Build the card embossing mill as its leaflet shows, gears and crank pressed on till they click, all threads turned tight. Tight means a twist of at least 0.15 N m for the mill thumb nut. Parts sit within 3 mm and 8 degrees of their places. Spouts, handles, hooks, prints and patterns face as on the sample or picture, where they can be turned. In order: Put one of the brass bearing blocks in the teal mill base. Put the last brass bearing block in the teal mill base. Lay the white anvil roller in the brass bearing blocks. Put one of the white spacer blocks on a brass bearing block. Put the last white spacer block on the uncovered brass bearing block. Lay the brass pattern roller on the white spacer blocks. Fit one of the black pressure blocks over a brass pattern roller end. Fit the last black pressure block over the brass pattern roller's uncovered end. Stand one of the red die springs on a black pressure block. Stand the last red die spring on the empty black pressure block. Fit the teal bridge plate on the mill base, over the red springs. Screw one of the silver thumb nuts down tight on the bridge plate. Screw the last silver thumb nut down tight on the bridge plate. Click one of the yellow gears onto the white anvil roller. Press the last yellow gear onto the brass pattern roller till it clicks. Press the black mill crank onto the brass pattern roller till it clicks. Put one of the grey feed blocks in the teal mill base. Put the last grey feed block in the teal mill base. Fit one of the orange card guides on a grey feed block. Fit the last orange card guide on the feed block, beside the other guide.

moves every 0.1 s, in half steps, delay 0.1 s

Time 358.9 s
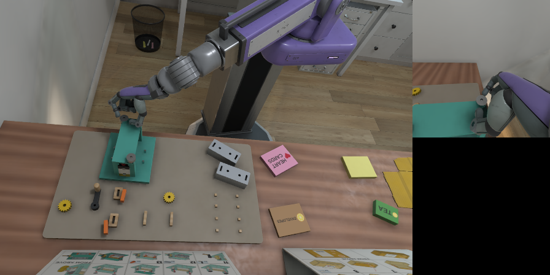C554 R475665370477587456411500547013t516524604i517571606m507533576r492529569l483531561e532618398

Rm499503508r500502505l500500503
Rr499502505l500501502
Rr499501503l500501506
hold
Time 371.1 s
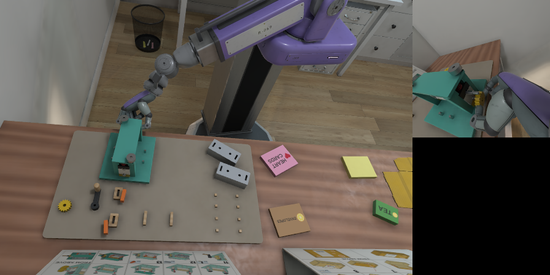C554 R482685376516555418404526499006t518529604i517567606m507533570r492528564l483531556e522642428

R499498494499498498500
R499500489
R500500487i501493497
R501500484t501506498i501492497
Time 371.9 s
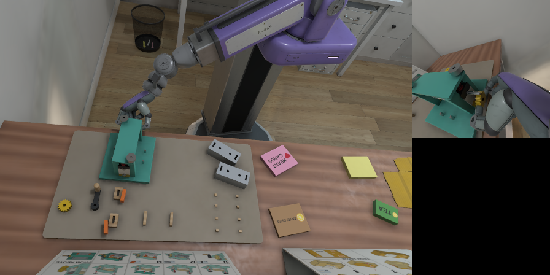C554 R482685376517554418404527498006t518529604i518566605m507533570r492528564l483531556e522642427

Rt501508497
hold
Rt501510496i501490496
R502500504t501511496i501489495
R502498508t501511495
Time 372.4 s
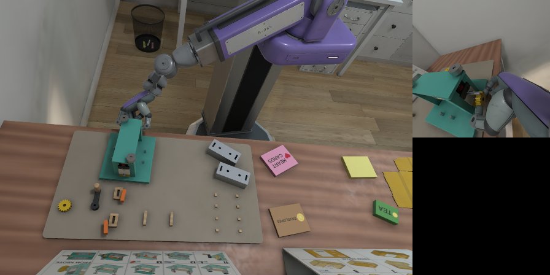C554 R482685376517554418404527498005t518529604i518566605m507533570r492528564l483531556e522642428

Rt501510496i502491496
Rt501506497i501495498
Rt501504498i501496499
Rt500504498
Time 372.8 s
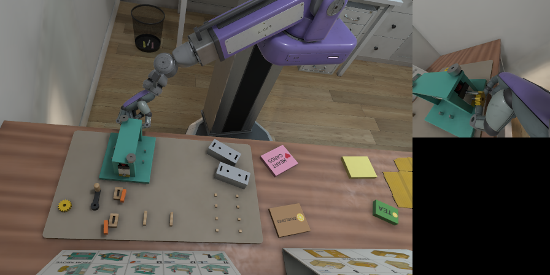C554 R482685377517554418404527498006t519529604i518567605m507533570r492528564l483531556e522642428

R502500499503500501500i501495498
R503500496504504500500
R501500493507506501500
R501500488
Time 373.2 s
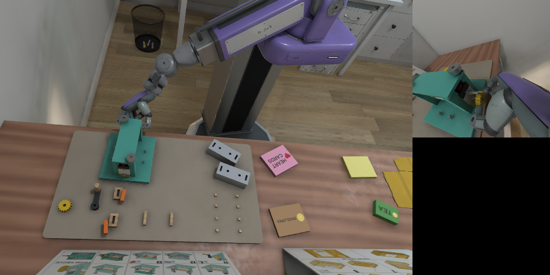C554 R482685376515557419404527501006t519529604i518567606m507533570r492528564l483531556e523641427

R499500489
R501500488t500505498i500494497
R502500486t501506498i501493497
R502500499t501507498i501491497
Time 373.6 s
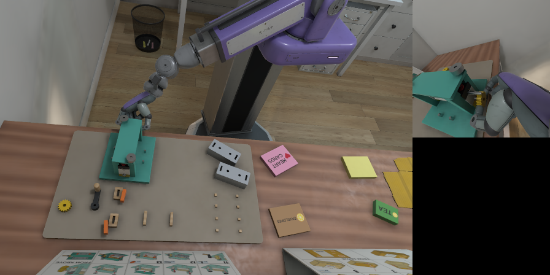C554 R482685375514557419404527502005t517529603i518566604m507533570r492528564l483531556e523641425

Rt502508498i502490497
Ri502490496
hold
hold
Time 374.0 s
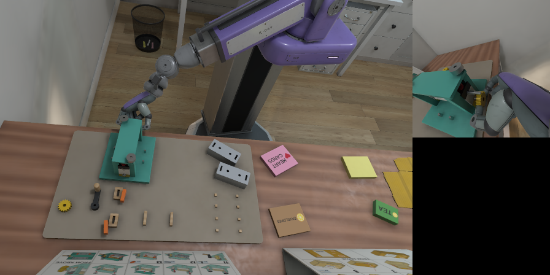C554 R482685376515557419404527501005t518529604i518566605m507533570r492528564l483531556e523641426

hold
R501498502t501509497
R501498506t502510496i502489495
Rt501511495
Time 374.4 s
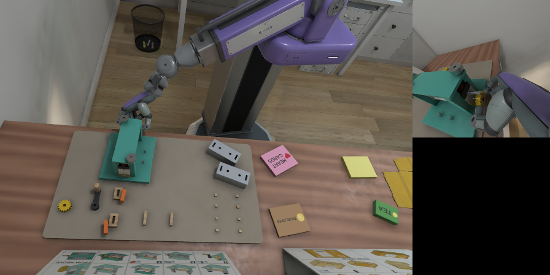C554 R482685376515557419404526501005t518529604i518566605m507533570r492528564l483531556e523641426

Rt501507497i501493497
Rt500504498i500496498
hold
hold
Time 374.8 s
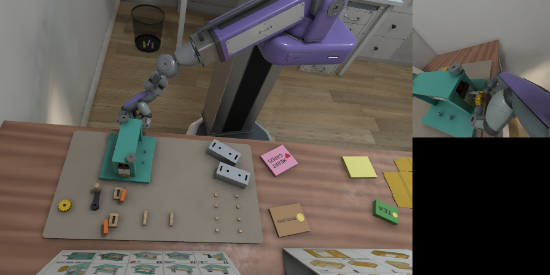C554 R482685376515557419404526501005t519529604i518566605m507533570r492528564l483531556e523641427

R501500497502498499500
R500500496504496498500
R501500493504496500500
R500500491
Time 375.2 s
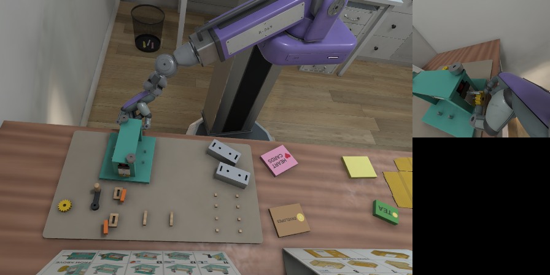C554 R482686376517559421404527500005t519529604i518567605m507533570r492528564l483531556e522640426

R501500488
R500498487
R501498488
R500498491
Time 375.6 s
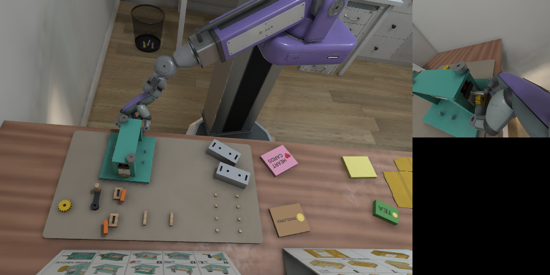C554 R482686373517559421404527500005t519529604i518567605m507533570r492528564l483531556e522640424

R501498493
R501498493t499504498i501494498
R501500493
R501500493t500505498i501492497
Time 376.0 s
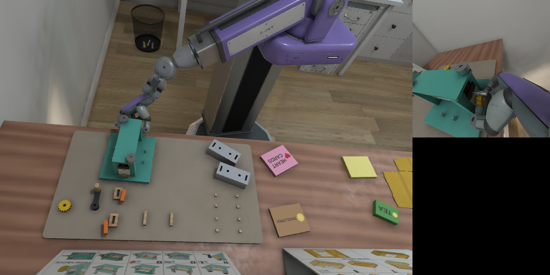C554 R481685373516559421404527500005t517529603i518567605m507533570r492528564l483531556e522640423

R502500490t501506498i501491496
R502500499t502508497i502489495
Rt502509497i502488495
hold
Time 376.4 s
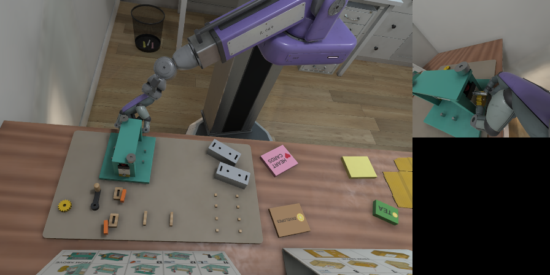C554 R481686373516559421404527500005t518529603i518566604m507533570r492528564l483531556e522640423

hold
hold
hold
Rt501510496
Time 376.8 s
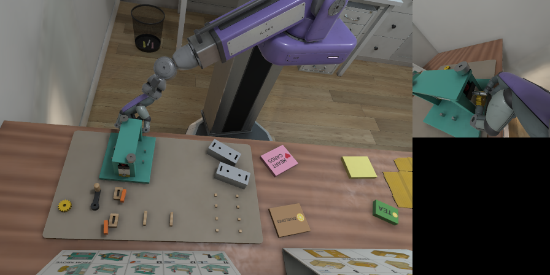C554 R481686373516559421404527500005t518529603i518566604m507533570r492528564l483531556e522640423

Ri502488495
hold
hold
hold
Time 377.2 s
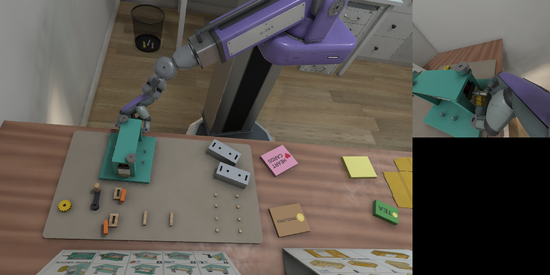C554 R481686373516559421404527500005t518529603i518566605m507533570r492528564l483531556e522640423

hold
hold
hold
hold
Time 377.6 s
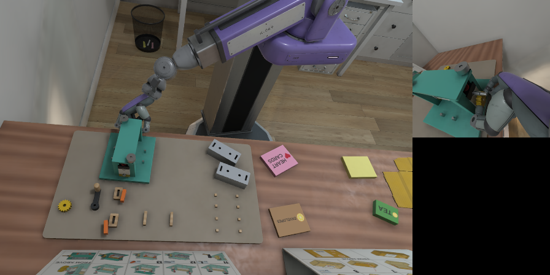C554 R481686373516559421404527500005t518529603i518566605m507533570r492528564l483531556e522640423

hold
hold
hold
hold
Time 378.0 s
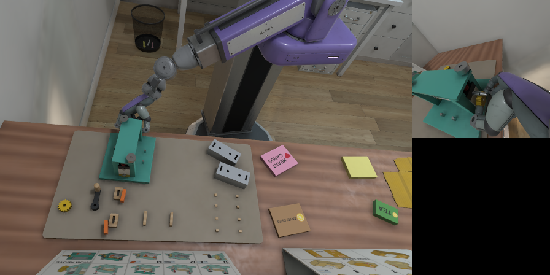C554 R481686373516559421404527500005t518529604i518566605m507533570r492528564l483531556e522640423

hold
hold
hold
hold
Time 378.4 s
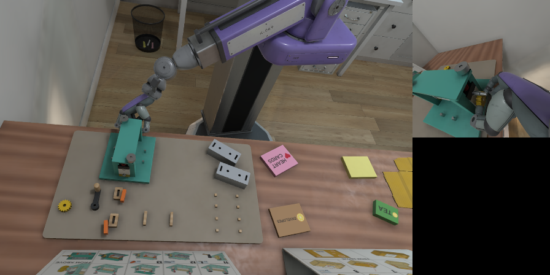C554 R481686373516559421404527500005t518529604i518566605m507533570r492528564l483531556e522640423

hold
hold
hold
hold
